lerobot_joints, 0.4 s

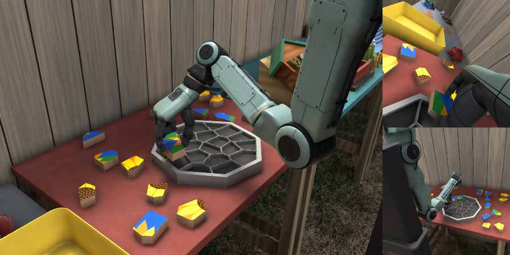R joints 18 0 114 38 -103 -68, 472 7 91, 2 0 -100, 46 89 1, 30, tips 19 22 149, 20 88 150, 8 54 76, -13 51 67. Torso joints 756. Base. Camera -101 667 606, 54 -70 -47, -79 -61 0
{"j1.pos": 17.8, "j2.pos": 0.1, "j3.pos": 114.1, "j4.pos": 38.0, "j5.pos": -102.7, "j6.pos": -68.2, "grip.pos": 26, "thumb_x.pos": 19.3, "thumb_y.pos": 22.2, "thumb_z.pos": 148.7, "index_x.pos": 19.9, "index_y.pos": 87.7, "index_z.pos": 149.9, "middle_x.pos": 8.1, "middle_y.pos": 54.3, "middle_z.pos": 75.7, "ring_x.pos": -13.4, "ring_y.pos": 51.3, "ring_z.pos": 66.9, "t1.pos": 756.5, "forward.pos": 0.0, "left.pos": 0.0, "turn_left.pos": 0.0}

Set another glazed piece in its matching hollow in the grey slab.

{"j1.pos": 19.5, "j2.pos": 0.1, "j3.pos": 114.1, "j4.pos": 38.6, "j5.pos": -105.6, "j6.pos": -71.2, "grip.pos": 12, "thumb_x.pos": 20.4, "thumb_y.pos": 41.4, "thumb_z.pos": 145.5, "index_x.pos": 21.4, "index_y.pos": 69.1, "index_z.pos": 146.1, "middle_x.pos": 8.1, "middle_y.pos": 53.5, "middle_z.pos": 76.4, "ring_x.pos": -13.4, "ring_y.pos": 50.5, "ring_z.pos": 67.5, "t1.pos": 756.5, "forward.pos": 0.0, "left.pos": 0.0, "turn_left.pos": 0.0}
